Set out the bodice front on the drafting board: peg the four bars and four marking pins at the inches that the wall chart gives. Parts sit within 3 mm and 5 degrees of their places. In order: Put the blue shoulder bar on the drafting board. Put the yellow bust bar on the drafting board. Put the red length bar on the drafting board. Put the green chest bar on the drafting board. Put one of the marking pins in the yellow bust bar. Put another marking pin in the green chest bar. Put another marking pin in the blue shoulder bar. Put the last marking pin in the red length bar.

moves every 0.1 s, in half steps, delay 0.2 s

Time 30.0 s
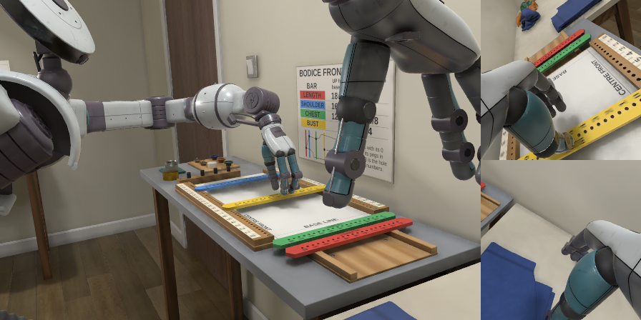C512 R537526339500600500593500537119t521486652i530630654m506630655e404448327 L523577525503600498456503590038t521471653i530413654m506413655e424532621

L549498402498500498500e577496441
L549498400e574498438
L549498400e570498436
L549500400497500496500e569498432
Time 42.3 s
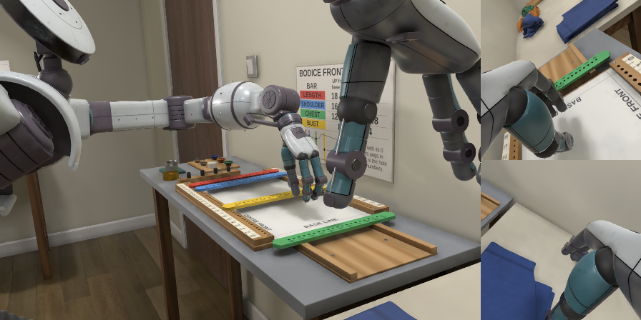C512 R537526339500600500593501537119t521486652i530630654m506630655e404448327 L535575501503600496457505590038t521471653i530413655m506412655e445532606

L543510413500500500500e556502429
L536516428e547506436
L526518451e529506458
L517514470
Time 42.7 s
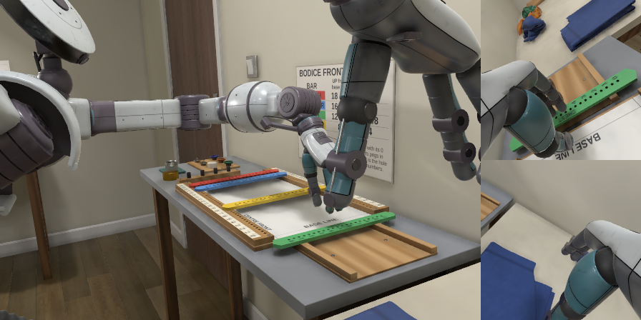C512 R537526339500600500593500537119t521486652i530630654m506630655e404448327 L545576480503600496456505590038t521471653i530413655m506412655e459531590

L508508488
L502504498
hold
hold
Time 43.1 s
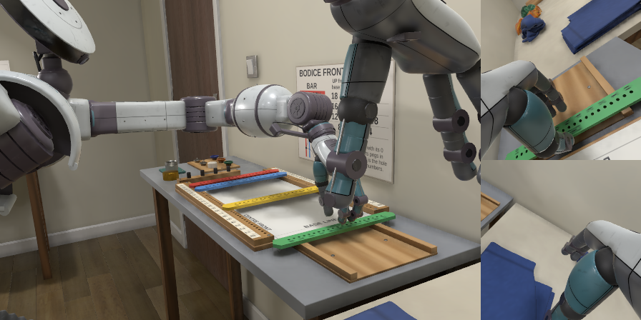C512 R537526339500600500593500537119t521486652i530630654m506630655e404448327 L549579473503600496456505590038t521471653i530413655m506412655e464532583

hold
L500512500
L500522500
L500528500
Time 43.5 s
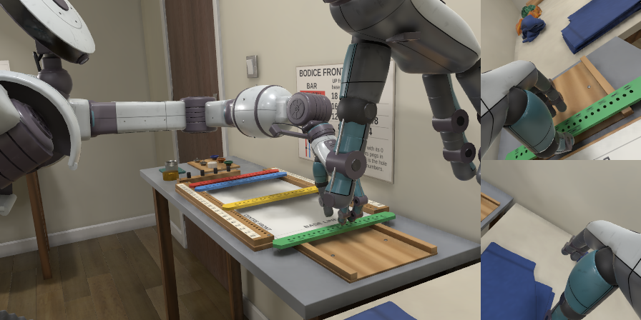C512 R537526339500600500593500537119t521486652i530630654m506630655e404448327 L549579473503600496456505590038t521471653i530413655m506412655e463532584

L502526500
L500522500
L500516500
L500508500
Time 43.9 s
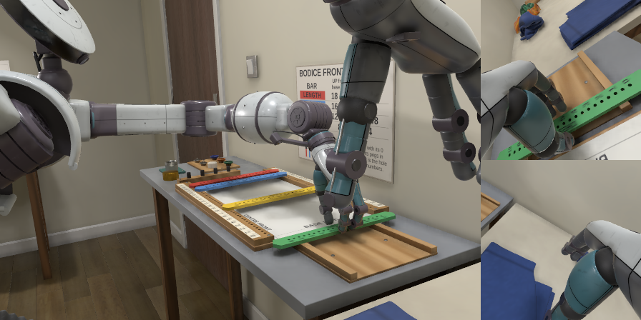C512 R537526339500600500593500537119t521486652i530630654m506630655e404448327 L549585473503600496456505590038t521471653i530413655m506412655e463535584

hold
hold
Lt500497500i500504500m500504500
Lt500495500i500505500m500505500
Lt500495500i500506500m500505500
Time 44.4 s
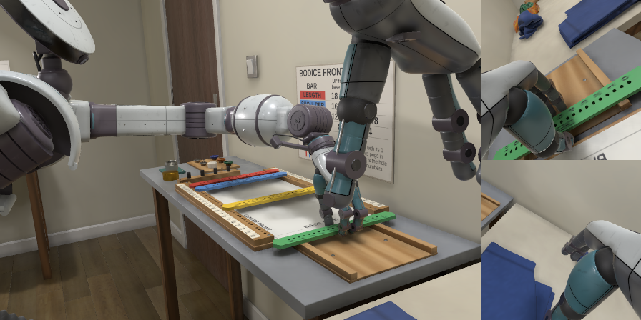C512 R537526339500600500593500537119t521486652i530630654m506630655e404448327 L549586473503600496456505590038t521471653i530413655m506412655e463537583

Lt500501500i500499500m500505500
Lt500496499i499503499m500501499
Lt501489498i499507498m500502499
Lt501482496i500511497m500504498
Lt501482495i500512497m500505498
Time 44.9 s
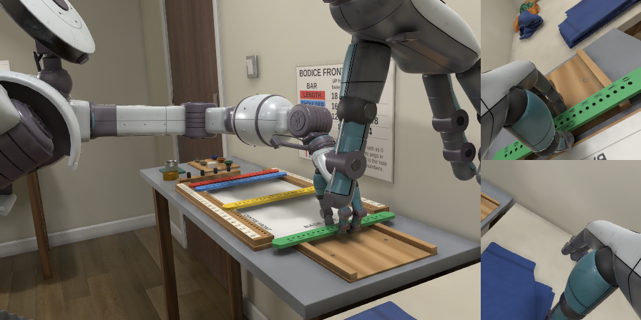C512 R537526339500600500593500537119t521486652i530630654m506630655e404448327 L549586473503600496456505590031t522469653i530417655m506417655e463537584

Lt501482495m500506498
Li499513497
hold
L500500500
hold
L500498500
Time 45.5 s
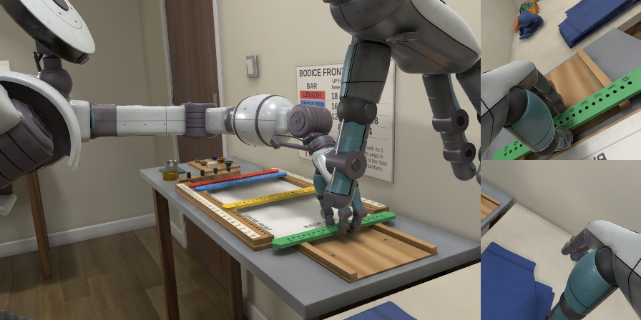C512 R537526339500600500593500537119t521486652i530630654m506630655e404448327 L549586473503600496456505590029t521467653i529418655m506417654e463537584

L500492500
L498482502
L494466511e496476511
L488454525
L476452549
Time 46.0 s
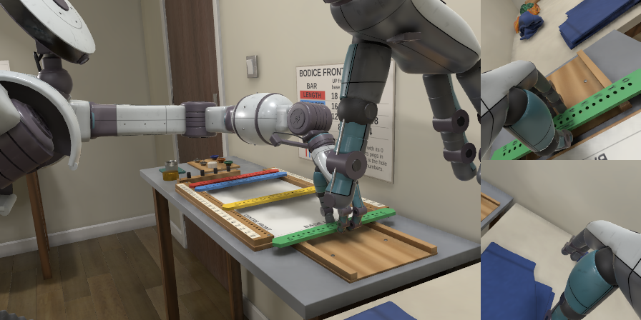C512 R538526339500600500593500537119t521486652i530630654m506630655e404448327 L549584473503600496456505590029t521467653i529418655m506417654e463536584

L464464572
L456480591e441492576
L451490600e430494582
L448496607e427500578
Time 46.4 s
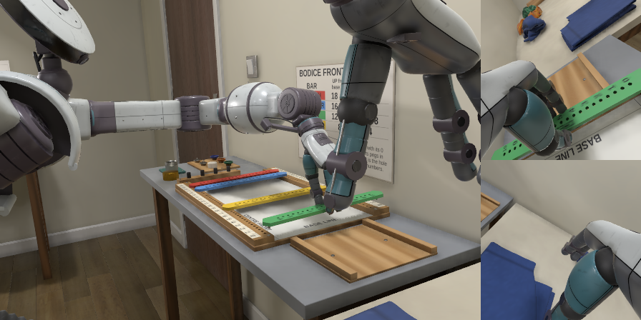C512 R537526339500600500593500537119t521486652i530630654m506630655e404448327 L543576484504600496456505590029t521467653i529418655m506417654e458532592

L447498609e422506575
L447502609e418506572
L447502609e415504568
L446500607e414506563
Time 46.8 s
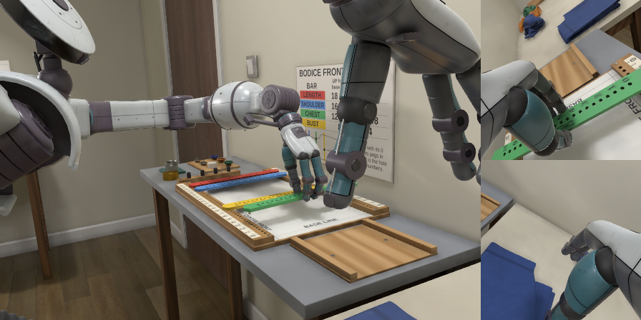C512 R537526339500600500593500537119t521486652i530630654m506630655e404448327 L531575508504600496456505590029t521467653i529418655m506417654e439532611

L446500607500498502500e411504559
L446500607e410502553
L447502609e409502549
L448502607e410502543
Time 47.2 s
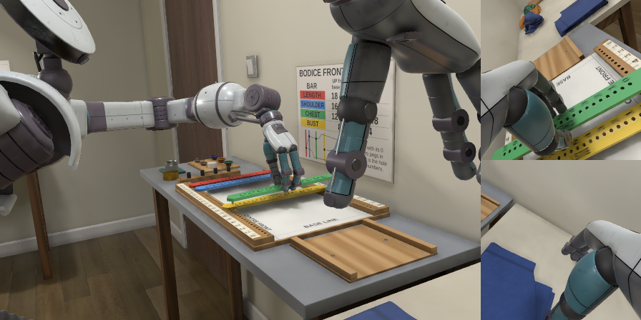C512 R537526339500600500593500537119t521486652i530630654m506630655e404448327 L522575527504600496455506589029t521467653i529418655m506417654e425533621

L450506603e417502535
L455512589e422502530
L465518574
L477518551
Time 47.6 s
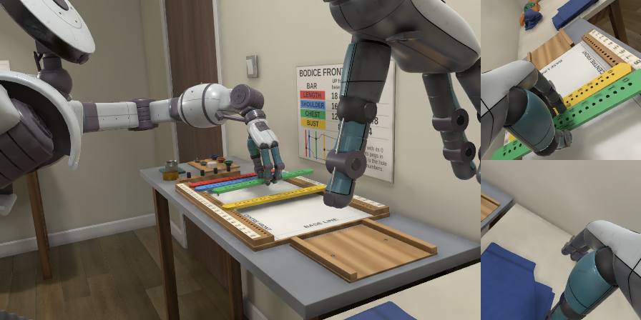C512 R537526339500600500593500537119t521486652i530630654m506630655e404448327 L511576547504600496455505589029t521467653i529418655m506417654e406533630

L485514531
L493508516
hold
L500500500
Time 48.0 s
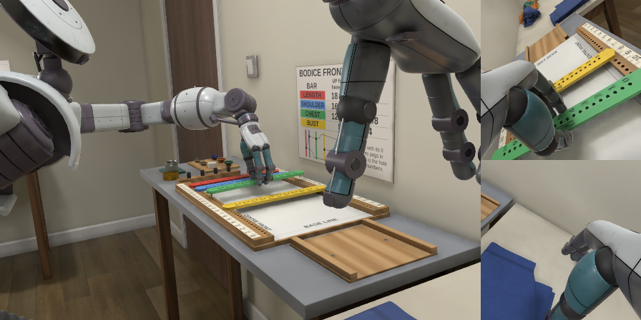C512 R537526339500600500593500537119t521486652i530630654m506630655e404448327 L507579557504600496455505589029t521467653i529418655m506417654e397535633

hold
hold
L500500500
L502504500
L502508500498502502500
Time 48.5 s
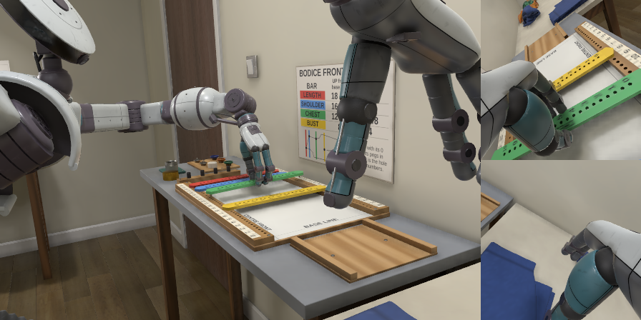C512 R537526339500600500593500537119t521486652i530630654m506630655e404448327 L506579557503600496455505589029t521467653i529418655m506417654e396535633

L502510500
L500510500498500502500
L500512498
L500512500
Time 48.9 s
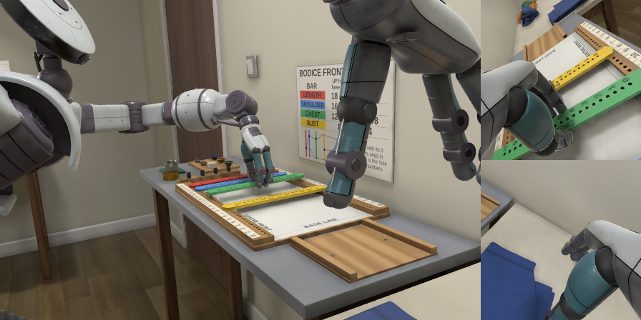C512 R537526339500600500593500537119t521486652i530630654m506630655e404448327 L507581557502600495456505590029t521467653i529418655m506417654e397536633

L500512500
L500510500
L500510500
L500506500
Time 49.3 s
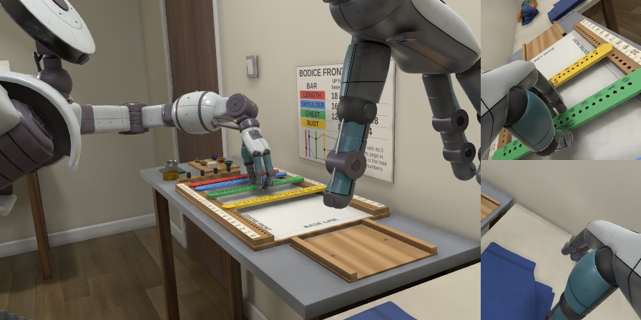C512 R537526339500600500593500537119t521486652i530630654m506630655e404448327 L507584557502600495456505590029t521467653i529418655m506417654e397537633

hold
L500500500
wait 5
Lt501489498i500508498m500504499
L500498500t500497500i500502500m500501500
Lt500501500i500499500m500499500
hold
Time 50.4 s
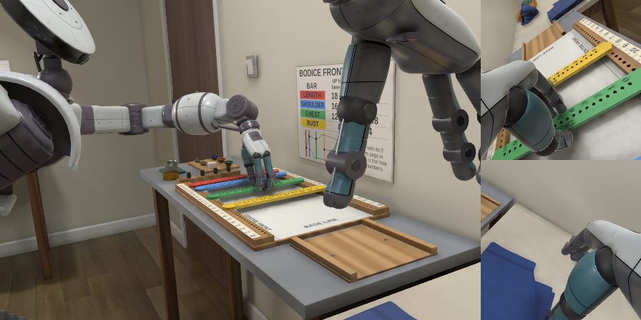C512 R537526339500600500593500537119t521486652i530630654m506630655e404448327 L507584557502600495456505590029t521467653i529418655m506417654e397537633

Li500499500m500499500
L500498500t500500499i500499500m500499500
L498490500t500503500i500497500m500497500
L496480503t501500500i500504499m500502500
L490464510t500500501i500507500m500505500
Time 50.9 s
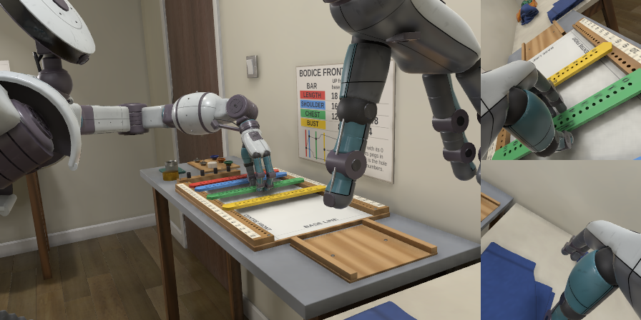C512 R537526339500600500593500537119t521486652i530630654m506630655e404448327 L507584557502600495456505590033t521469653i529416655m506415655e397537633

L480454522
L463454541500494500500i501505500m500505500
L446464559500486502500t500495499i500503499m500501500
L432478571500476502500t501488498i500507498m500503499e396478521
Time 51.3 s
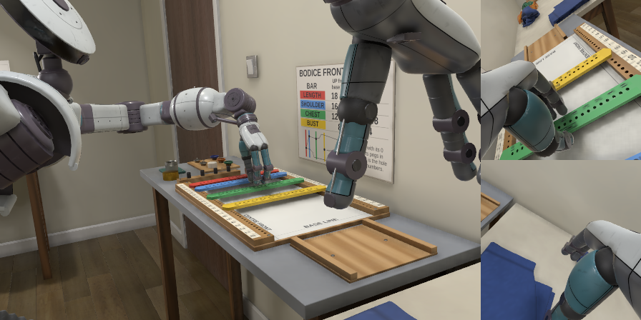C512 R538526339500600500593500537119t521486652i530630654m506630655e404448327 L505578559502600495456505590030t521470654i529421655m506419655e395535633

L423490579502468502500t500496500i500501500m500503500e379476518
L420496584502464502500t500496500i500499500e364476515
L418500584502464502500t500498500i500499500m500501500e367480506
L420500586502464502500t501490498i500505499m500503499e367482498
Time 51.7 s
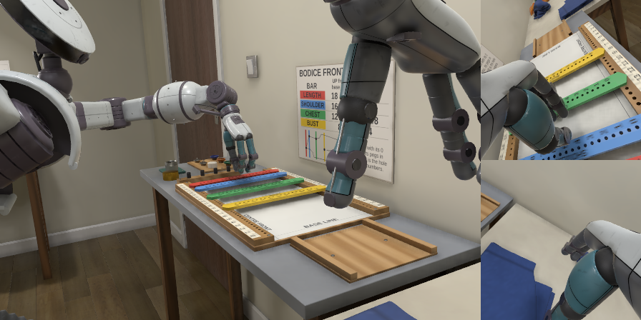C512 R538526339500600500593500537119t521486652i530630654m506630655e404448327 L492573572502600496443504582017t522462653i530426654m506422654e375531637

L420498586502464502500t500501500i500498500m501500500
L420502584502464502500t499502501i500497501m500499501
L423504581502466502500t499504501
L432508571502474502500m500499500
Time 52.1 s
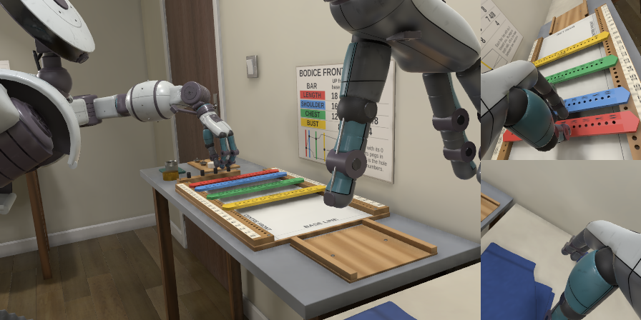C512 R537526339500600500593500537119t521486652i530630654m506630655e404447327 L476572589502600498424503565011t522457652i530427654m506425654e348527637

L442510561502484502500
L459512542
L476510527500498500500
L490506512e489504496
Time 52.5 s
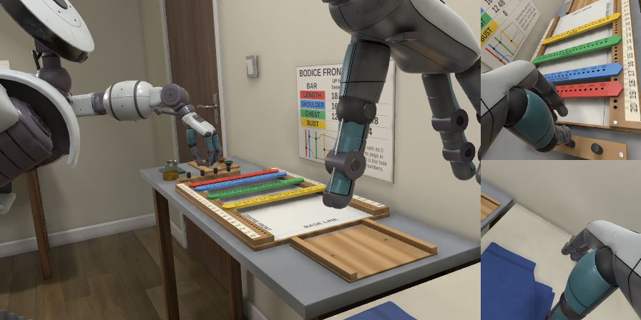C512 R537526339500600500593500537119t521486652i530630654m506630655e404447327 L461574604502600500413502549017t521461653i530423655m506423655e328523633

L497502505
hold
hold
hold
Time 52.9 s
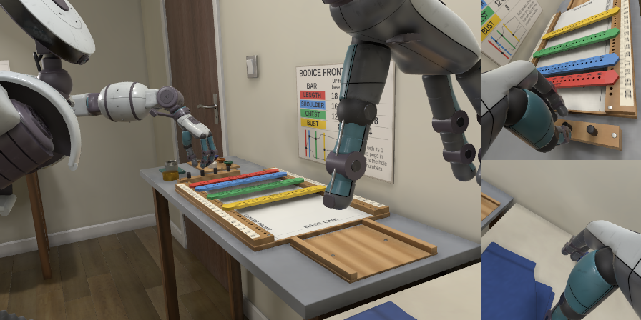C512 R537526339499600500593500537119t521486652i530630654m506630655e404448327 L458575608502600500413502549017t521461653i530423655m506423654e324523631

L502510500
L502518500502500502500
L502526500
L502528500
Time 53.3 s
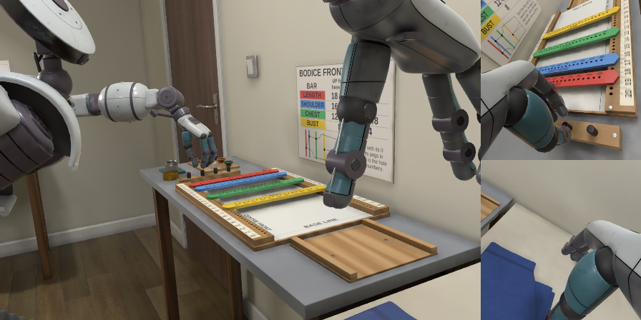C512 R537526339500600500593500537119t521486652i530630654m506630655e404448327 L458576608502600500413501549017t521461653i530423655m506423654e324523631

L500526500
L498518500
hold
L500504500
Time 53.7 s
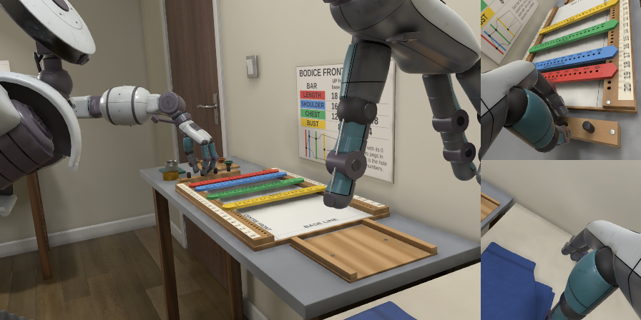C512 R537526339500600500593500537119t521486652i530630654m506630655e404448327 L458581608501600501413500549017t521461653i530423655m506423654e325524632

hold
Lt500497500i500504500m500503500
Lt500495500i500506500m500505500
Li500506500m500505500
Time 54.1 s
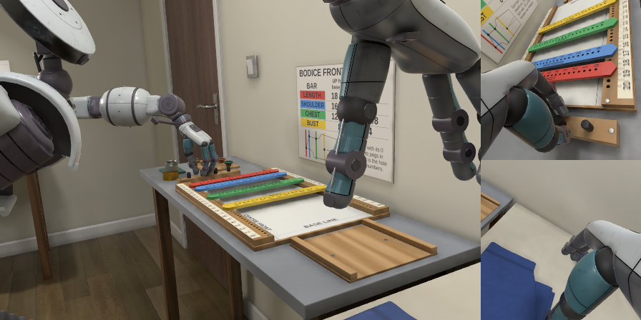C512 R537526339500600500593500537119t521486652i530630654m506630655e404448327 L458582608501600501413500549017t521461653i530423655m506423654e325524632

Lt500496500i500506500m500505500
Lt500496500i500506500m500505500
Lt500496500i500501500m500501500
Lt500498499i500503498m500501499
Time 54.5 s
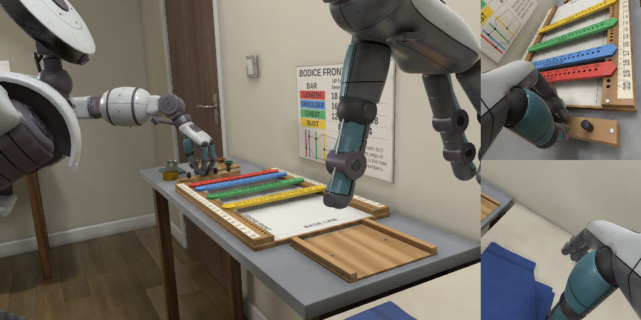C512 R537526339500600500593500537119t521486652i530630654m506630655e404448327 L458582608501600501413501549006t521456653i530430655m506429655e325524632

Lt501494497i500505497m500502498
Lt501491497i500508497m500504498
Lt501491497
hold
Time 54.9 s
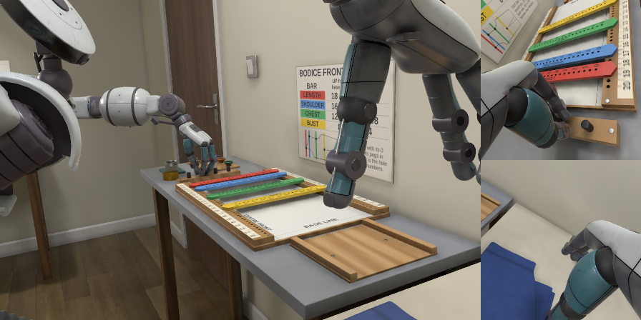C512 R537526339500600500593500537119t521486652i530630654m506630655e404448327 L458582608501600501413501549003t522454653i530432654m506429654e325524632

hold
L500490500m500504498
L500480500
L505466493
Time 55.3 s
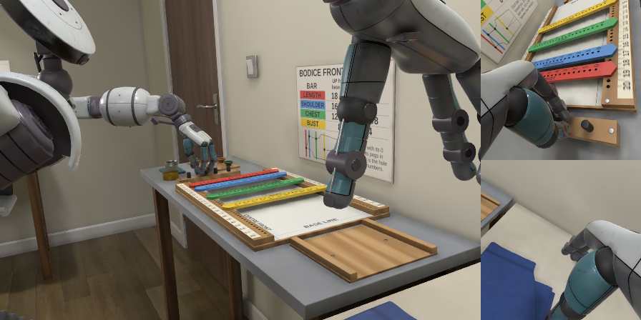C512 R537526339500600500593500537119t521486652i530630654m506630655e404448327 L458582608501600501413500549002t522453652i530433654m506429654e325524632

L511458484
L527460460
L542472440
L556486417e573512521
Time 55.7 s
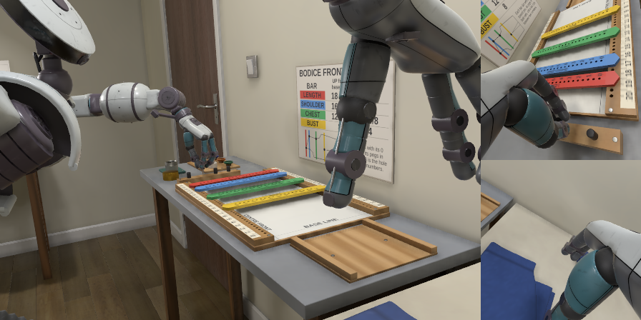C512 R537526339500600500593500537119t521486652i530630654m506630655e404448327 L460575606501600501413501548001t522453652i530434654m505430654e326523632

L564496407e587510521
L569498400e599510519
L569500398e604514515
L567500398e606514511
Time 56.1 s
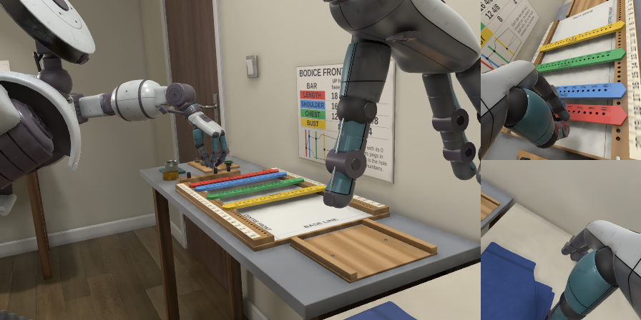C512 R537526339500600500593500537119t521486652i530630654m506630655e404448327 L471572589501600501413500549001t522453652i530434654m505430654e339526636

L567502400e611514506
L567500400e616512499
L567498398e621512492
L567500398e621510486
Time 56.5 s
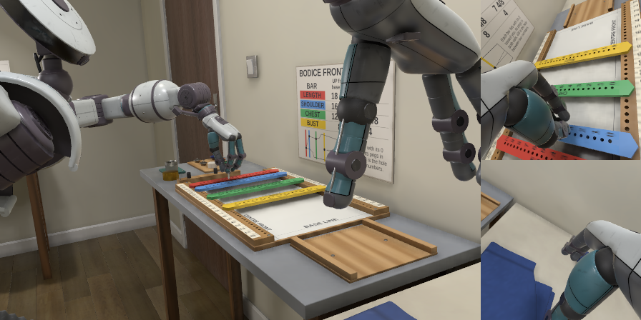C512 R537526339500600500593500537119t521486652i530630654m506630655e404448327 L485573569501600501413500548001t522453652i530434654m505430654e362528638

L567502400e622510480
L567500400e618508476
L566500403e616506469
L560502408e606506466
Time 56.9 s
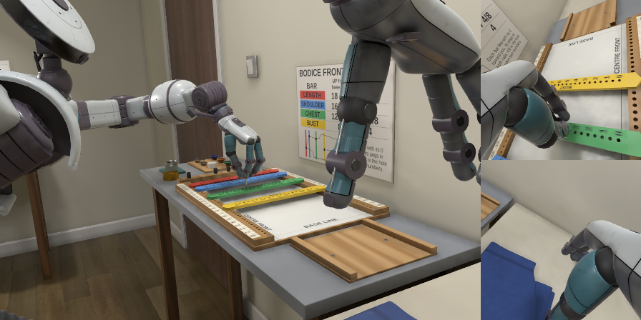C512 R537526339500600500593501537119t521486652i530630654m506630655e404448327 L499573549500600501413500548001t522453652i530434654m505430654e387530636

L553506421e590508467
L536508443e561508477
L522508465
L510502486
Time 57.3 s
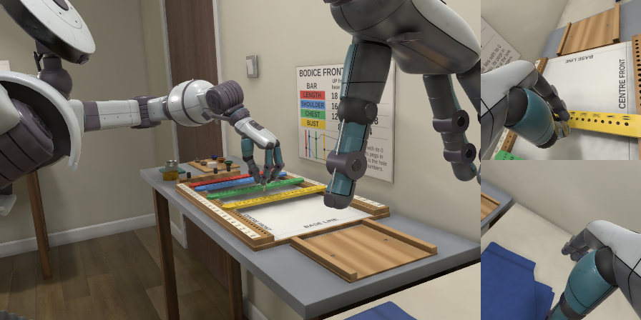C512 R538526339499600500593501537119t521486652i530630654m506630655e404448327 L511574530500600501413500549001t522453652i530434654m505430654e412532627

L504500497498500498500
L500500500
hold
Lt499493498i499504499m501505498
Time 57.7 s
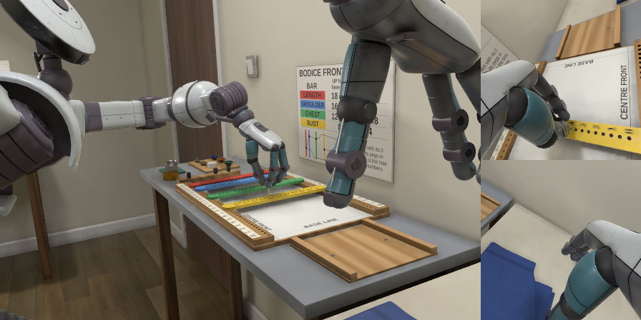C512 R537526339500600500593500537119t521486652i530630654m506630655e404448327 L513574528501600500413501548001t522453652i530434654m505430654e414532627

hold
hold
L500502500
L500504500
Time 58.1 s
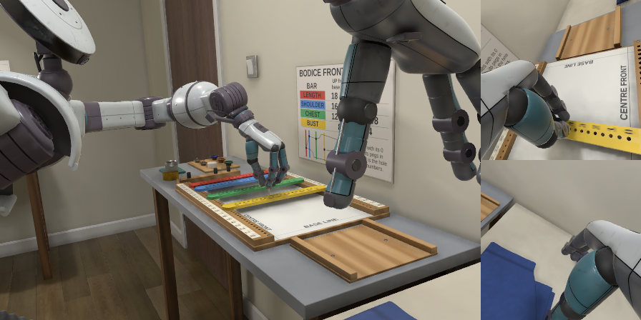C512 R537526339500600500593500537119t521486652i530630654m506630655e404448327 L513574528501600500413501549001t521453652i530434654m506430654e414533627

L500508500502500500500
L500510500
L500512500
L500512500
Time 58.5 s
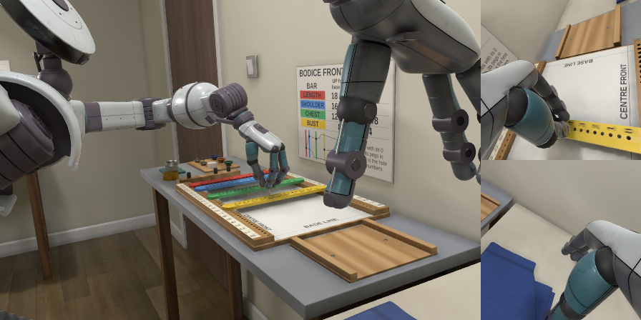C512 R537526339500600500593500537119t521486652i530630654m506630655e404448327 L513575528501600501413501549001t521453652i530434654m506430654e414533627

L500512500
L500512500
L500512500
L500512500
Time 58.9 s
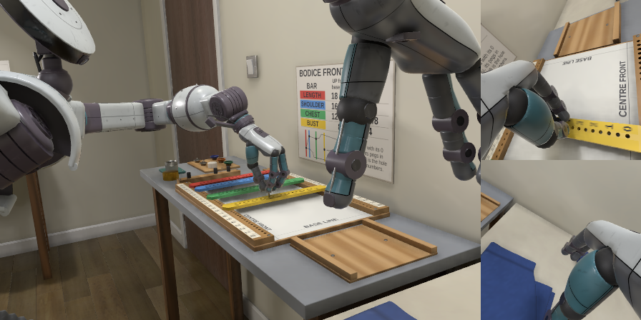C512 R537526339500600500593500537119t521486652i530630654m506630655e404448327 L513578528501600501413501549001t521453652i530434654m506430654e414534626

L500512500
L500512500
L500508500
L500504500
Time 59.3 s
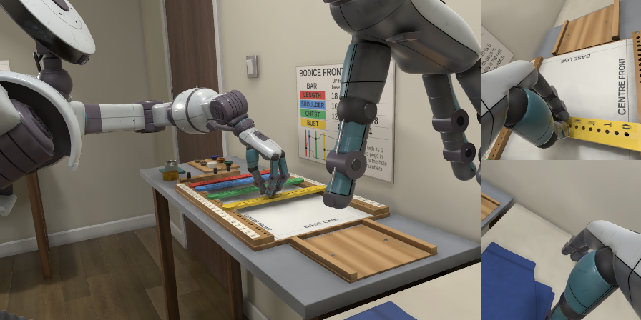C512 R537526339500600500593500537119t521486652i530630654m506630655e404448327 L513580528501600501413501549001t521453652i530434654m506430654e414536626

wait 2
Lt500496499i500502499m500503499
L500498500t500499500i500501500m500501500
Lt500501500i500499500m500499500
hold
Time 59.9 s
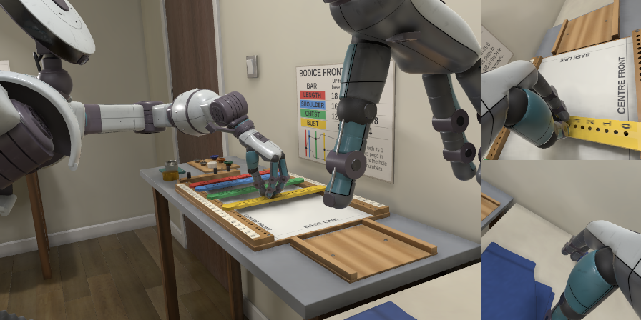C512 R537526339500600500593500537119t521486652i530630654m506630655e404448327 L513581528502600501413501549002t521454652i530434654m506430654e414536626

Lt500501500i500498500m500499500
L500498500t500501500m500499500
L500490500t500504500i500495500m500495499
L498482502t500505500i500490500m500494499
